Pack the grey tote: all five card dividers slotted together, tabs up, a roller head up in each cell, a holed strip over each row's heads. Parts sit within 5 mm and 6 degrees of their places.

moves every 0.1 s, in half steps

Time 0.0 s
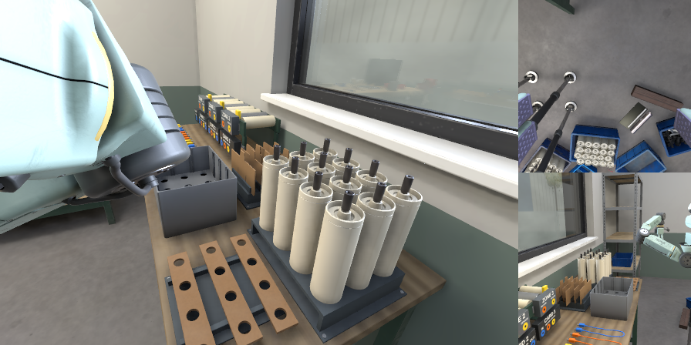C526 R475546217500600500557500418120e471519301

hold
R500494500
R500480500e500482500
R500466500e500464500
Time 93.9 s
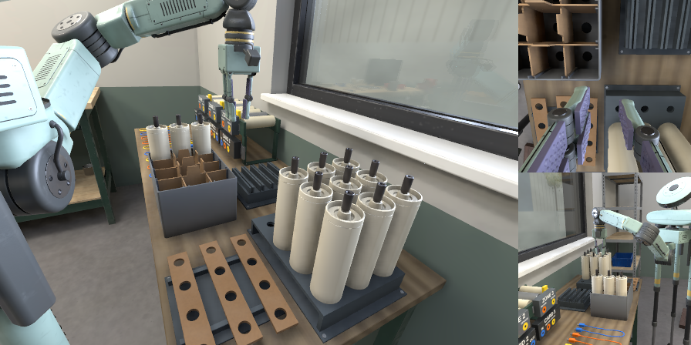C526 R492535398499600501590500544028e407500404

R568500410e581506507
R569502413e581496496
R569500413e589504496
R568502410e591508492
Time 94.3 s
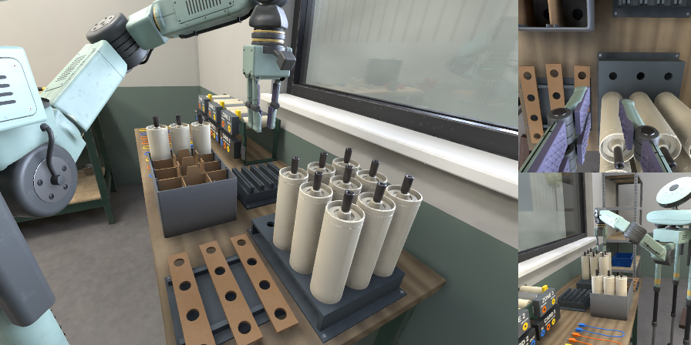C526 R507535378499600501590500544028e426500404

R566504416e584500483
R561504425e583510484
R551508434e573518487
R532522461
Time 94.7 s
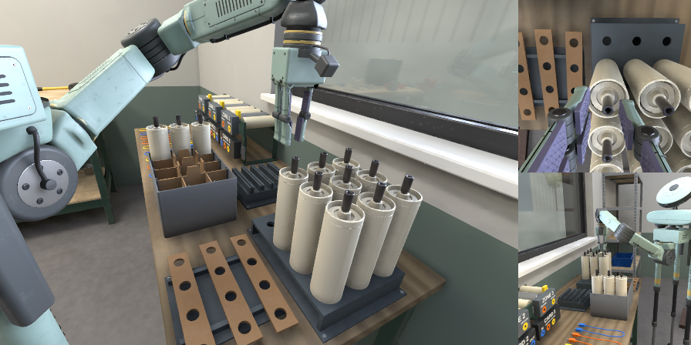C526 R520536362499600500590500544028e444502400

R515530482
R505522493
hold
hold
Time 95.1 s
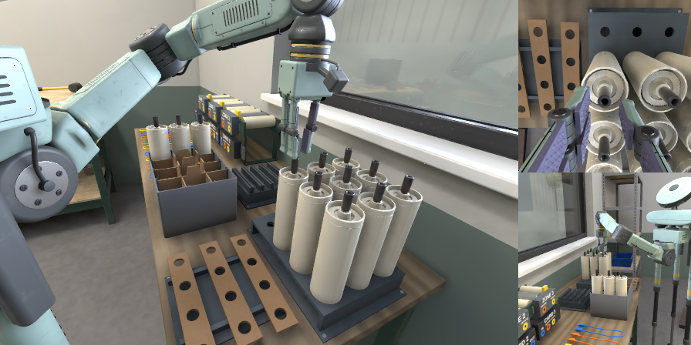C526 R522540359500600500590500544028e446504400

hold
R499520502
R499540502
R499548502
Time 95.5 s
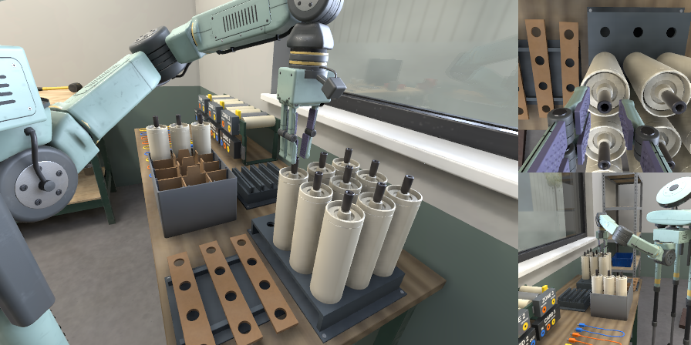C526 R522544359500600500590500544028e446506401

R499542502
R498524499
hold
hold
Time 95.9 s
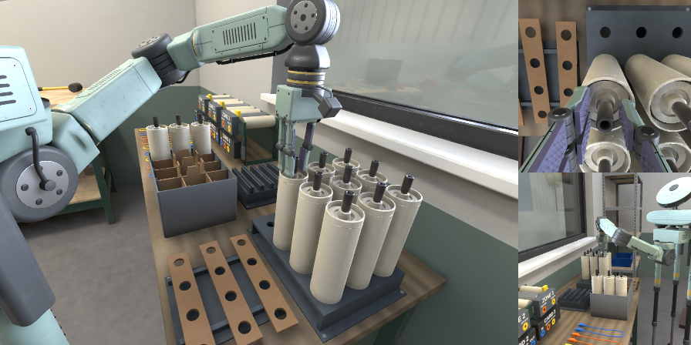C526 R522550359500600500590500544028e445508403

R500498500500500500472
hold
R502500501
hold
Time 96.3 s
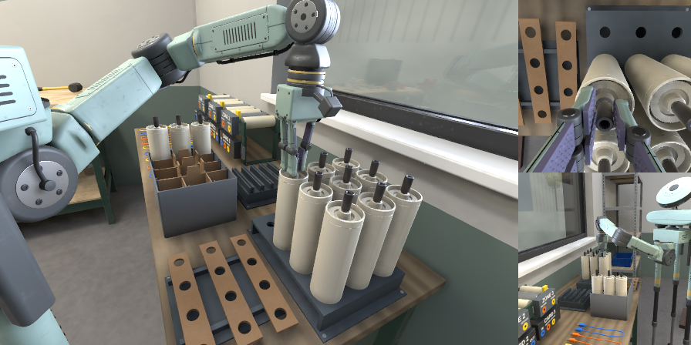C526 R522550360500600500590500544013e445508403

hold
hold
hold
hold
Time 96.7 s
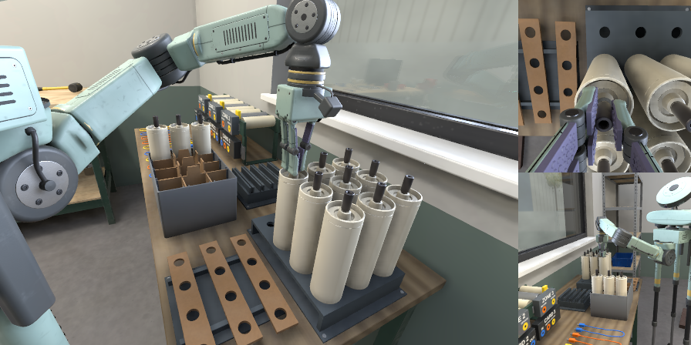C526 R522550360500600500590500544013e445508403

hold
hold
R498478499
R498454499
R497424501
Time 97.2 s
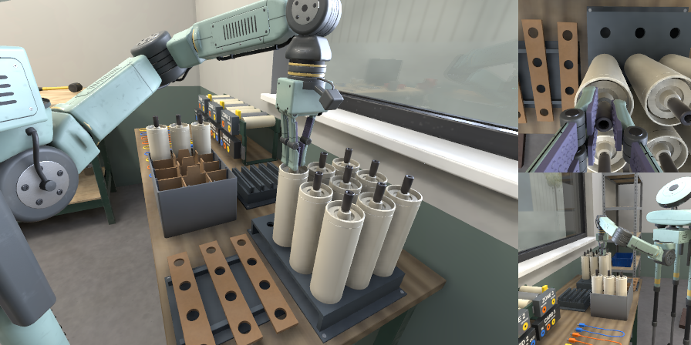C526 R522547360499600500590500544013e445506402

R492404503
R475400516
R453412529
R433432541
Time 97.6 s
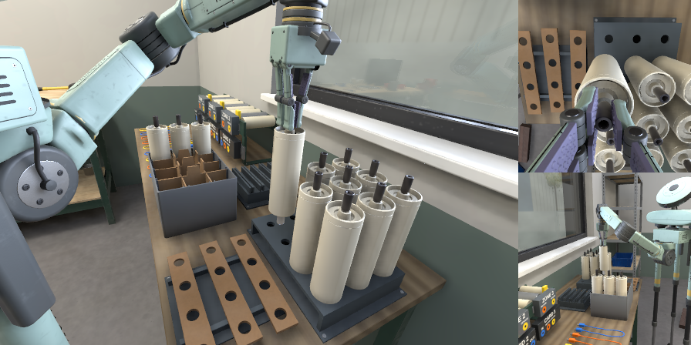C526 R516526363500600500590500544013e441499399

R421446549
R418452552
R415452553e415484504
R416454552e404468489
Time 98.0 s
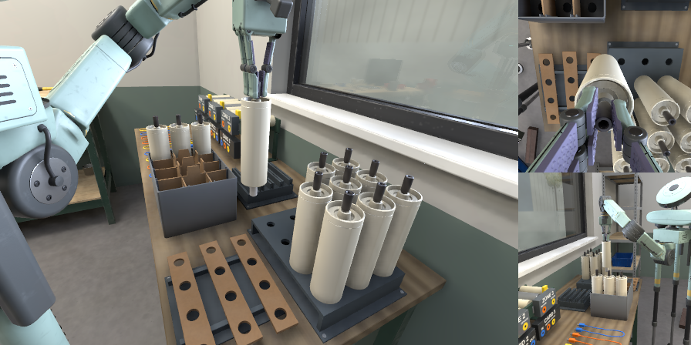C526 R499515374500600500590500544013e424496402

R414460553e398466481
R411474554e396478480
R410486558500500500500e395490479
R410494558e398496476
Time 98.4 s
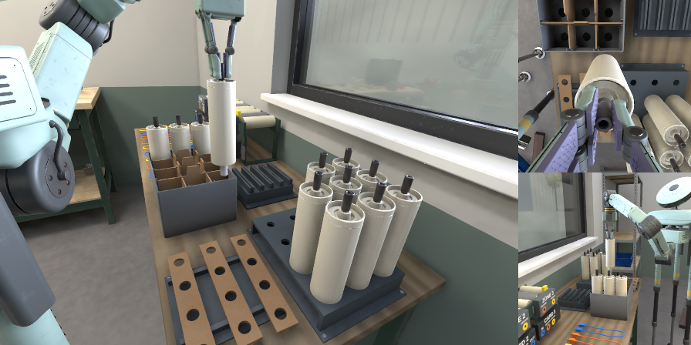C526 R480509386500600500590500544013e402492398

R408498557e404498472
R408498557e408498465
R406498556e413498458
R408498555e423498456
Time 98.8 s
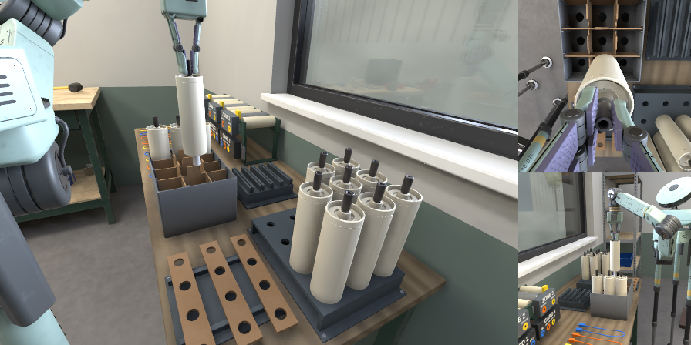C526 R460509398501600500590500544013e381492391

R410498558e430498454
R410498558e437498452
R414500553e448498457
R430508542501500503500e460504470
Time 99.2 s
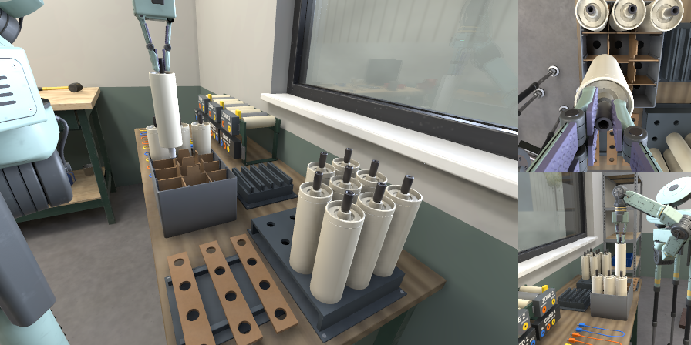C526 R441509410500600500590500544013e367492381

R450522530e469514486
R477534515
R493538506
R500524500
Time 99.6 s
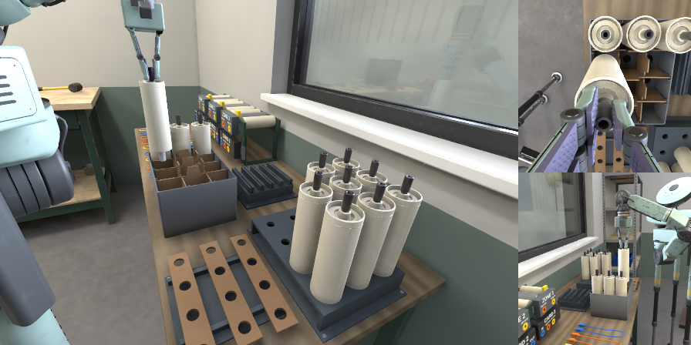C526 R434516415499600500590500544013e362496380

hold
hold
hold
hold
R500508500
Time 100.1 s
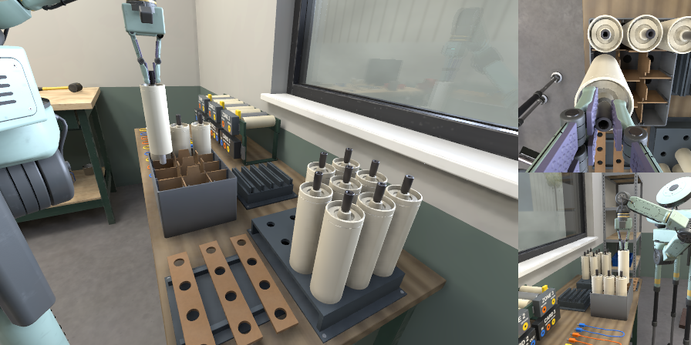C526 R434517414499600500590500544013e361496380

R501518498
R500524500
R500524500
R500524500
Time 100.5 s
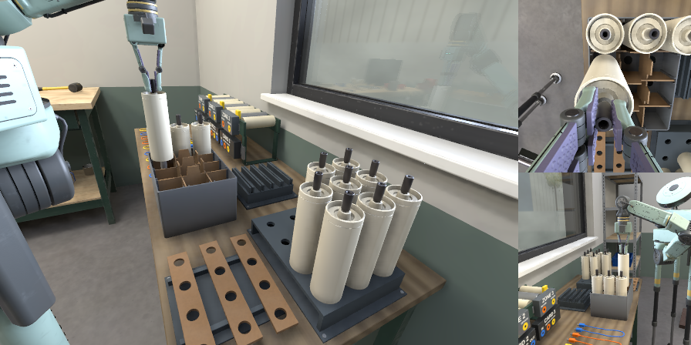C526 R434522415499600500590500544013e360499381

R499524497
R498524499
R500524500
R502524501
